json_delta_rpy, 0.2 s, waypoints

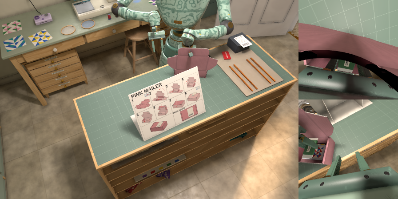R 481 -72 131, 61 27 -74, 40 -92 -1, 45. L 502 124 92, 0 1 -100, 16 -99 -1, 51. Base. Camera 1644 225 1220, -56 -18 -81, -26 96 -4

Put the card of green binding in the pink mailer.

{"right": {"position": {"x": 0.2, "y": -0.1, "z": -0.2}, "rotation": {"roll": -0.1, "pitch": 0.4, "yaw": -0.7}}, "left": {"position": {"x": 2.0, "y": -2.0, "z": -52.9}, "rotation": {"roll": -0.2, "pitch": 0.1, "yaw": 0.7}, "grip": 0.43}, "base": {"forward": -0.1, "left": -0.1, "turn_left": 0.0}}
